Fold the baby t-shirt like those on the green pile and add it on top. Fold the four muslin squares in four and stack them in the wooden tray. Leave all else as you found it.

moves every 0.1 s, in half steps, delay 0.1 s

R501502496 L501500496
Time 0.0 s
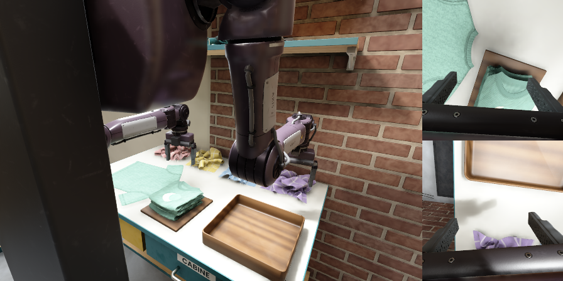C519 R575598420500600500407500536110e528545344 L469597461500600500593500464110e423545384

B500502499
B501507498
B503514496
B504522494
B505529492
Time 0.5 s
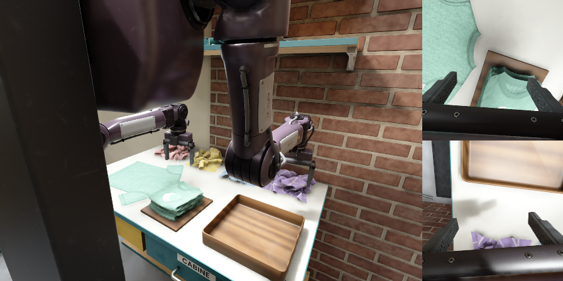C519 R573598421500600500407500537110e526545345 L467597463500600500593500463110e420545386

B506535490
L500502498 B507541489
B507546488
B508550486
B510552484
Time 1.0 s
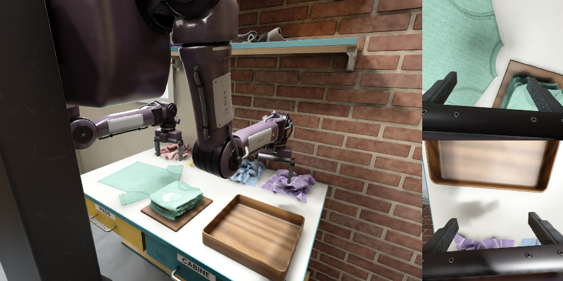C519 R557599430499600500409499542110e503545355 L453598477499600499591500458110e400545401

B510556483
B509558484
B509561484
B511562483
B512562483
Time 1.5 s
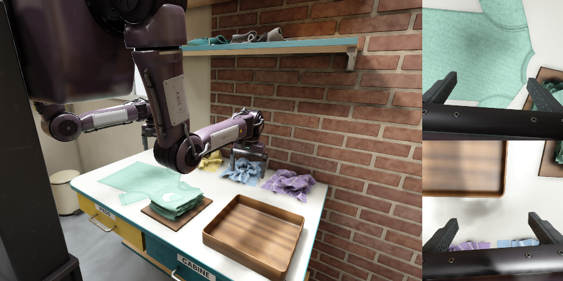C519 R534597438500600501412500547110e481545366 L433597491500600500588500453110e381545417

B512560483
B510557483
B509554484
B508551486
B508547487
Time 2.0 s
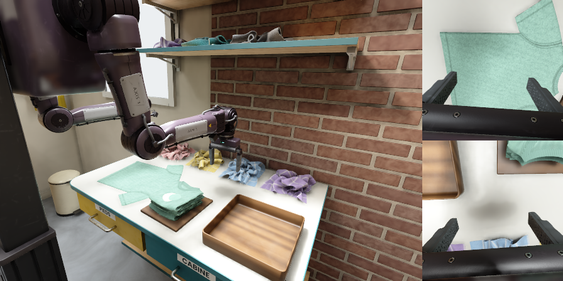C519 R514598452500600500415500553110e455545383 L416597511500600500585500447110e359545441

B507542488
B507536490
B505530492
B504523493
B503516495
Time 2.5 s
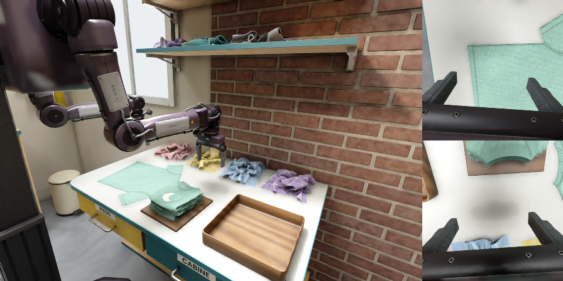C519 R500598462500600500417500556110e437545396 L405598525500600500583500444110e343545459

B502510497
hold
hold
hold
hold
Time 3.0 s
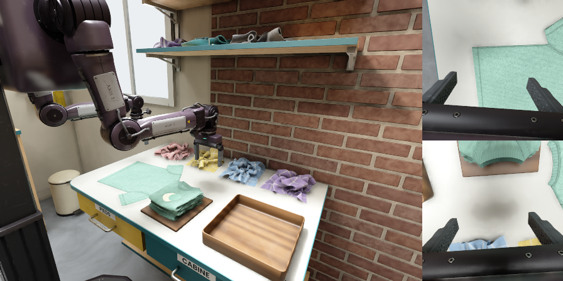C519 R499598463500600500418500557110e435545398 L404597527500600500583500443110e341545461

hold
hold
hold
hold
hold
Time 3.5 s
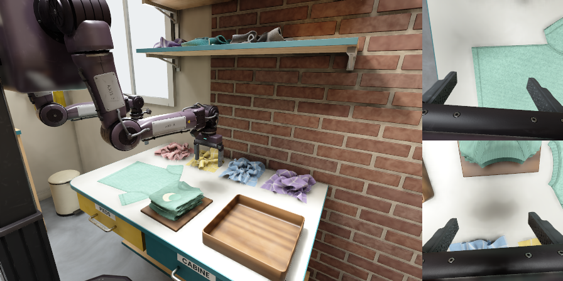C519 R499598463500600500418500557110e435545398 L404597527500600500582500443110e341545461

hold
hold
R487498513500500500495 L498498500500500500495
R474498533500498500486 L495498503500498500486
R464498551500496500500 L495498505500496500500
R457496562500496500477 L492500506500496500482
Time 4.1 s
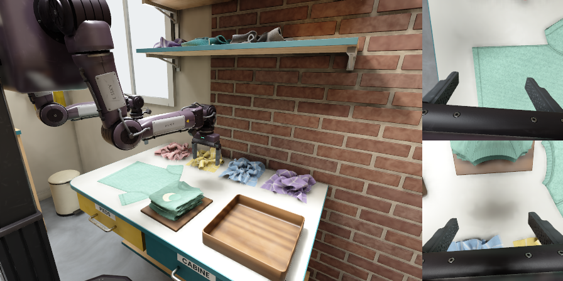C519 R495598468500600500417500556110e435545399 L404597527500600500583500444097e341545461

R452496567500496500500 L492500506500496500500
R452496567500496498486 L494498507500496500491
R452496565500496498500 L494498507500496500500
R452496565502496500491 L493498504500496500491
R452498565502496500500 L493498504500496500500
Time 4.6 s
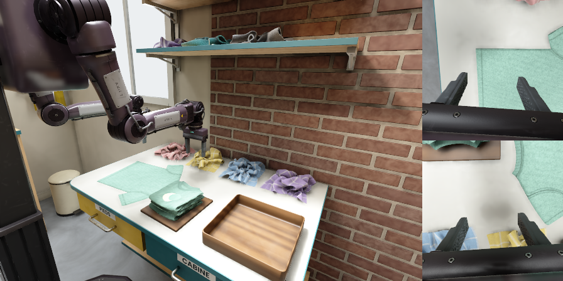C519 R482598486501600500415501552071e437543406 L403597529500600500585500448071e342545462

R454498565500496500491 L495498505500496498491
R454496565500496500500 L494498507500496498500
R454496565502496500491 L495498505500496500491
R452498565502496500500 L495498505500496500500
R452496565500496500490 L495498505502496500490
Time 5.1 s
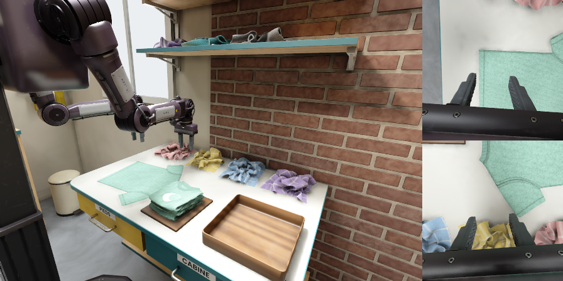C519 R470597505500600500413500549050e437539418 L401597531500600500587500451050e342545462

R452496565500496500500 L495498505502496500500
R455496559502496500500 L495498505500496500500
R473496535 L495498503
R492498508e509488514
Re515492506 L501498496
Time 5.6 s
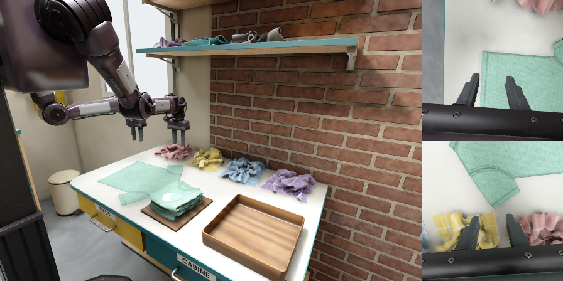C519 R459597520500600500411500547040e436531432 L400597533500600500589500454040e342545463

R503498495500500500495 L501498494500500500495
R495498505e512484517 L500498498
R482498523500498500500 L498498501500498500500
R482496525
hold
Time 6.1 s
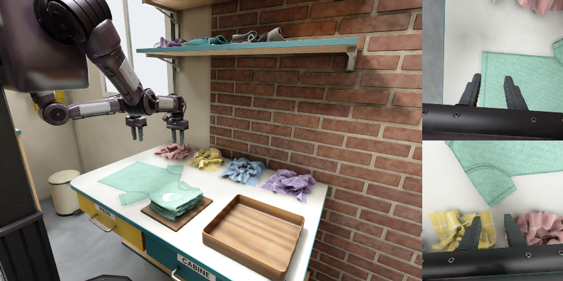C519 R457597523500600500411501546035e439528434 L400597533500600500589500454035e342545463

hold
hold
hold
hold
hold
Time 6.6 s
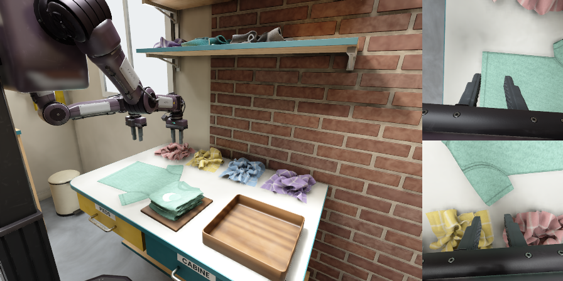C519 R457597523500600500411500546035e439527436 L400597533500600500589500454035e342545463

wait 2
L499498498
hold
R499498496
R499498494 L499498496
R499496494
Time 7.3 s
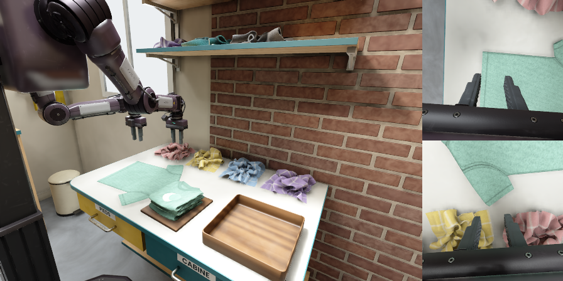C519 R457597523500600500411500546035e439527436 L400597533500600500589500454035e342545463

hold
R499498496
hold
hold
R499508496e504504507 L501506496e503508505
R499522496e504518507 L501522496e503524505
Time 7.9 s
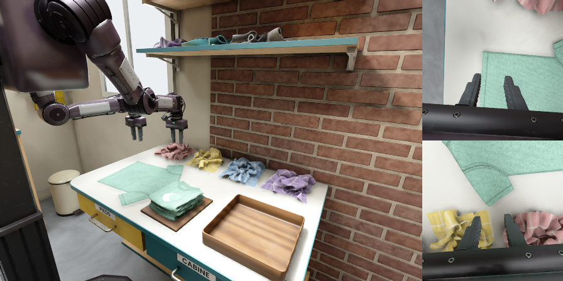C519 R457597523500600500411500546035e438527435 L400597533500600500589500454035e342545463

R500536498e503530507 L499536498e503536505
R500546498e502534509 L498546500e503540505
R499548498e503534507 L500548498e505540505
R500542498e503534507 L500544498e503540505
R500536498e503534507 L500538498e503540505
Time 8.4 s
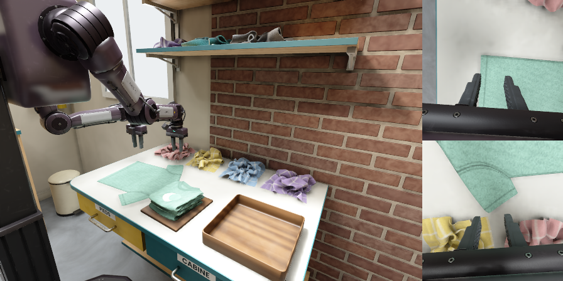C519 R457609523500600500411501546035e439537435 L400609533500600500589500454035e342554463

R499536496e503536505 L499536496e503540505
R499538496e503536505 L499538496e503540505
R501532496e501536504 L500532498e503540505
R500516498e501528504 L500518498e503530505
Le503512505
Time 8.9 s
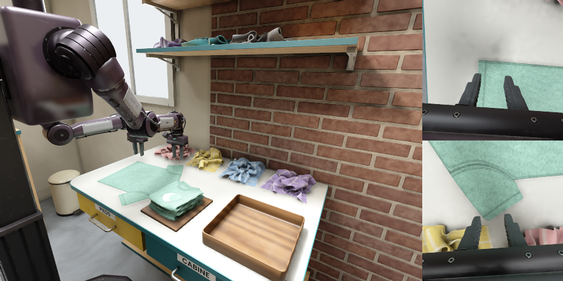C519 R457619523500600500411501546035e439548435 L400619533500600500589500454035e342566463

hold
L499498498
R499500496
hold
R499506498 L502506499
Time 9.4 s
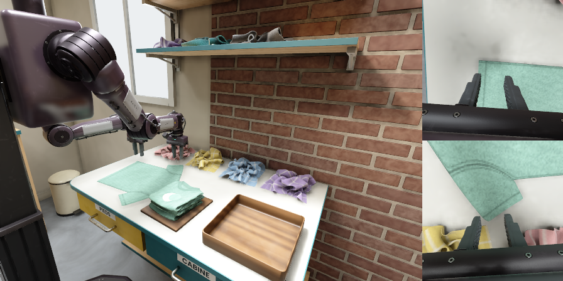C519 R457619523500600500411500546035e439550435 L400619533500600500589500454035e342567463

R499516498 L502516499
R500528498 L502528500
R500538500 L502540500
R498540500501498502500 L504540501
R498534500 L504532501502500500500
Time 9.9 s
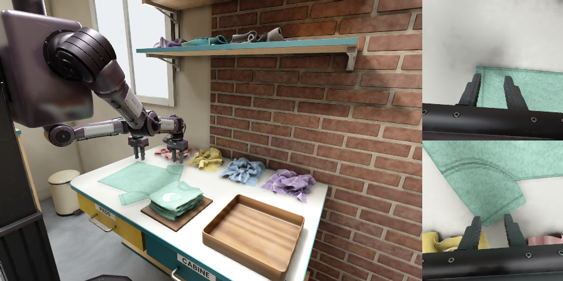C519 R456628524500600500411500545035e439547438 L401628533500600500589500454035e343567463

R499520498 L502520499
hold
hold
L499498498
hold
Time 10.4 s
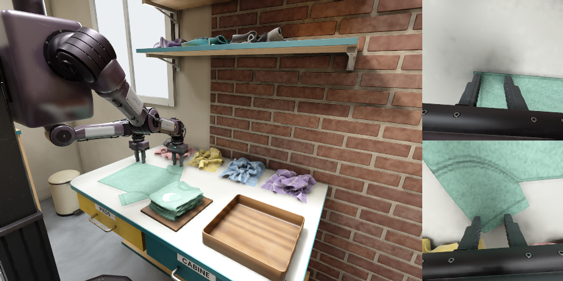C519 R456631524499600500411499545035e440546439 L401631534500600500589500454035e343567463

R501498496
hold
L500498498
hold
L500500498
hold
L500498498
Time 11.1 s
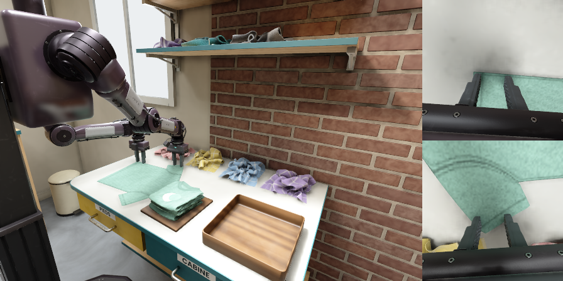C519 R456631524499600500411499545035e440546440 L401631534500600500589500454035e344567464

hold
R499500496 L500500498
R499502496 L500504498
L499504498
R499500496 L499504498
R499502496 L499506498
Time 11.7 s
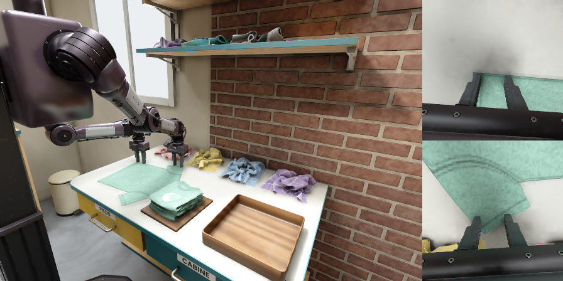C519 R457632524499600500411499545035e440545440 L401632534500600500589500454035e344567464

R499504496 L500506498
R499504496
L499506498
hold
hold
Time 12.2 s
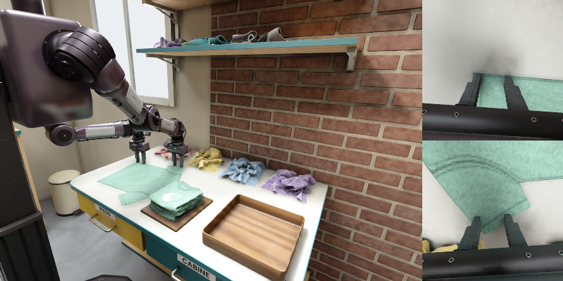C519 R457632524499600500411499545035e440544441 L401632534500600501589500454035e344567464

R499504496500500500495 L499506498500500500495
hold
R499502496
hold
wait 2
R499504496500500500494 L499506498500500500494
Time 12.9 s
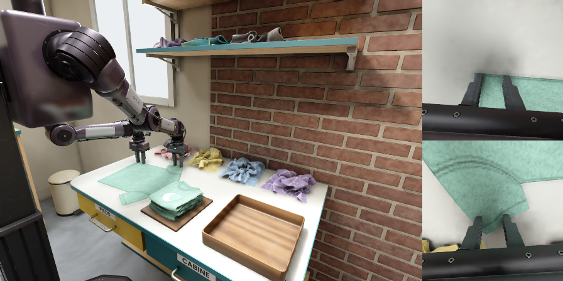C519 R456632524499600500411499545031e440544441 L401632534500600501589500454031e344567464

hold
R499502494
hold
R499504496498500500495 L499506498500500500495
L499504498
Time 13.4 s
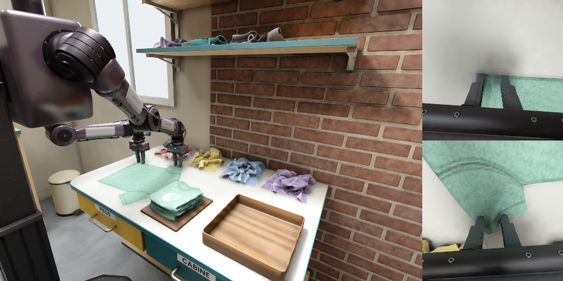C519 R456632524499600501411499545020e440544441 L401632534500600501589500454020e344567464

R499504494
L499506498
R499504494500502500495 L499506498500500500495
hold
hold
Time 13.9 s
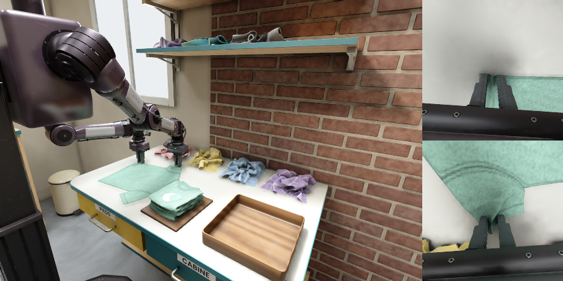C519 R456632524500600500411500545015e440543442 L401632534500600501589500454016e344567464

R499504494500500500500
R499504494500500500495 L499506498498500500494
hold
hold
hold
R499504494500500500497 L499506498500500500497
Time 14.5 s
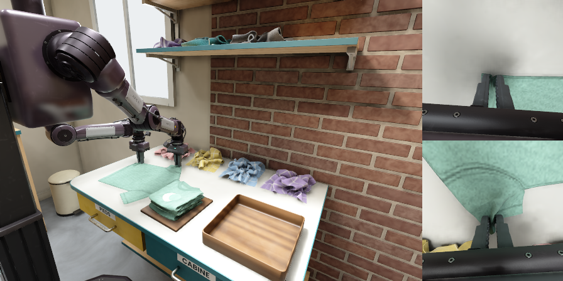C519 R456632524500600500411499545010e440544441 L401632534500600500589500454010e344567464

L499506498500500500505
hold
hold
R502504492498500500495 L499506498500500500495
hold
R499504494
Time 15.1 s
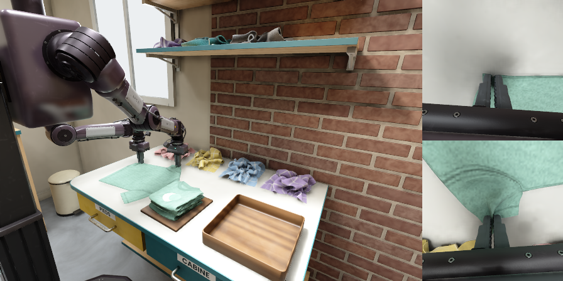C519 R456632524500600500411499545003e440544441 L401632534500600500589500454005e344567464

hold
hold
hold
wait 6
R500492492504502499500 L499500496504500499500
R498478489507502496500 L499496496507500497500
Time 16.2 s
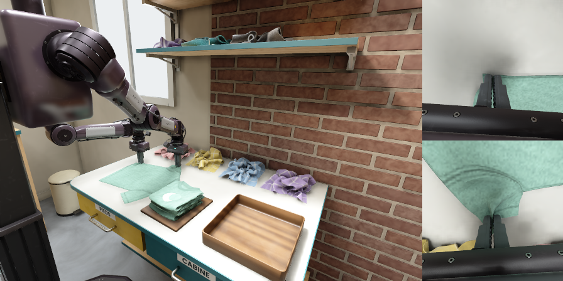C519 R456631524500600501411499545003e440546439 L401632534500600501589500454003e344567464

R497466487510500494500 L497488493510500494500
R493456484514502493500 L496482491514500493500
R490456479514502493500 L494480490514500493500
R487460475512500493500 L494480490514500493500
R488466473512500493500 L494482488512500493500
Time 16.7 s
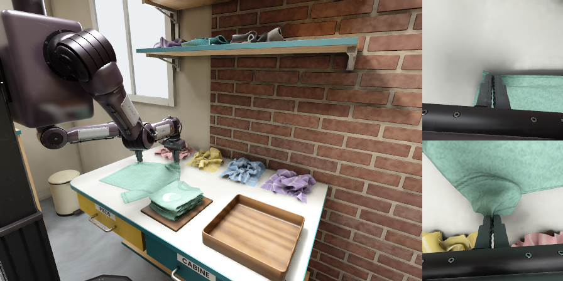C519 R455622520506599512411500546003e437557426 L400628533506599511589500454003e338568459

R486470470512500494500 L493484486512500494500
R485472466512500494500 L493486486512498494500
R484474463512500494500 L493488484512498494500
R480478463512500494500 L491488484512500494500
R480482463510500494500 L491490484512500494500
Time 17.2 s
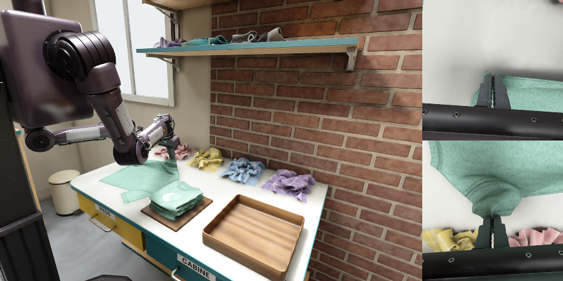C519 R450614512511597523411499546003e436564410 L399624529511597523589500455003e329569453

R480484461510500494500 L491490484512500494500
R480486461510500494500 L491492484510500494500
R480490461512500494500 L491494484510500494500
R480494461512500494500 L492494482512500494500
R481498459510500494500 L492496482512500494500
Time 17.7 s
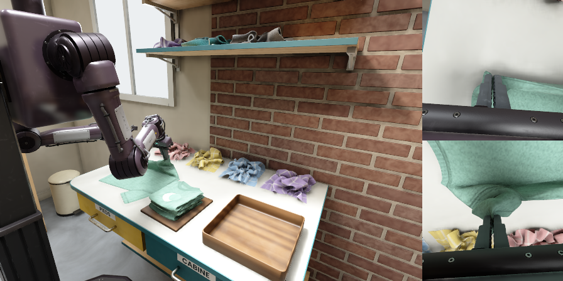C519 R444610500517593534411500546003e441567391 L396622524517593534589500455003e318568448

R479500458510500494500 L490498483510500494500
R478502460511500496500 L492500482510500494500
R480504461511500496500 L492500482512500494500
R480506461510500494500 L491500484512500494500
R480510461510500494500 L491502484512500494500
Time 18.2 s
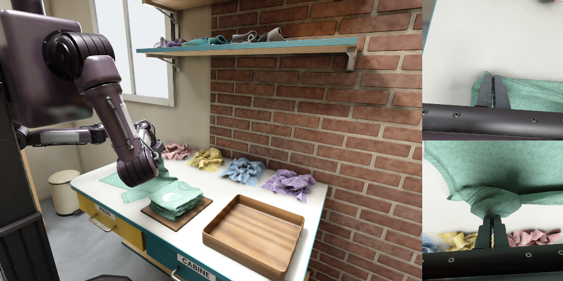C519 R439611490521588542411499546003e451564381 L394622520521588542589500455003e311566446

R480516463512500494500 L491504484512500494500
R479520464512500494500 L491506484512500494500
R481524465512500493500 L491508486512500494500
R481526467512500493500e547470529 L493510488512500493500
R484530470512500494500e528480529 L493514488512500493500
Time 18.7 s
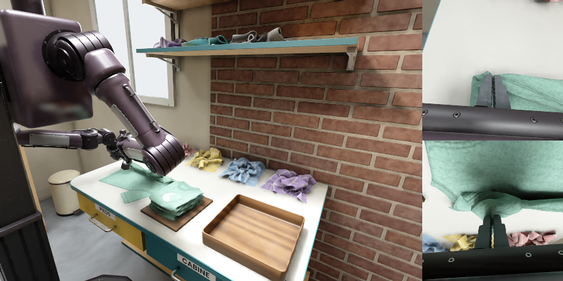C519 R434616480526581552411500546003e469555380 L392624516526582551589500454003e303563444

R488536473512500494500 L493514488514498493500
R491538477512500493500 L494514490514498493500
R491538484512500491500 L496514493514500493500
R494534490512500493500 L497514497512500494500
R496526493507500496500 L499510498509500496500
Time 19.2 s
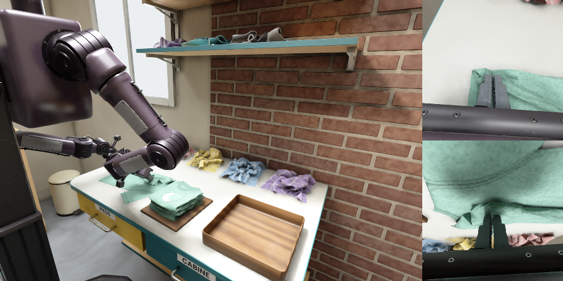C519 R432626475531573561411500546003e471553387 L391628514531573561589500455003e300561441

R497514495502500499500 L499506498
hold
hold
hold
R502494500 L500500502
R503486505 L501496504
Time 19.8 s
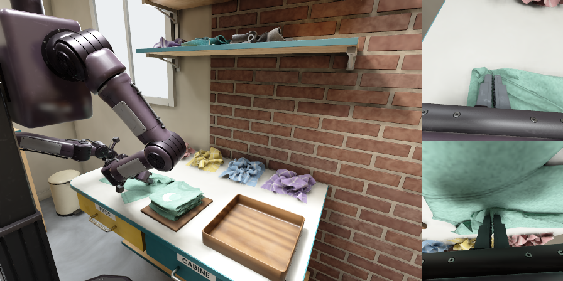C519 R431629474532571563411499546003e469555387 L391629514532570563589500455003e300561440

R506480512 L502490509
R509476516500500498500 L504486511
R508478518e510492510 L506488512
R509482516e510492510 L506490512498500500500
R509488516 L506492512
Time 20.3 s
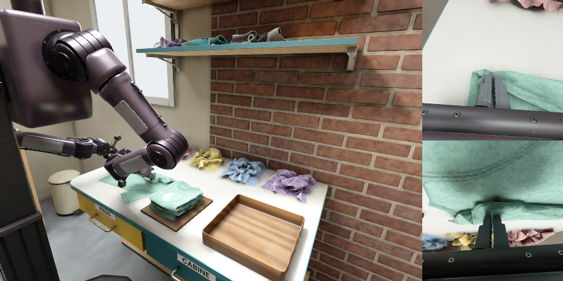C519 R433624478532571563411500546003e471553388 L392627516532571563589500455003e301561441

R508494518 L506494512
R510498519 L504498509e505504513
R510502519 L504500509
R512504521 L506502512
R510508521 L506502512
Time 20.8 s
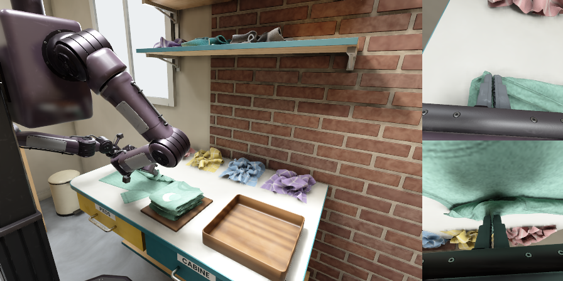C519 R436623484532571563411500546003e471553389 L394626519532571562589500455003e302562444

R508508518 L504502507
R506508512 L503502505
R503504505
hold
L498500500
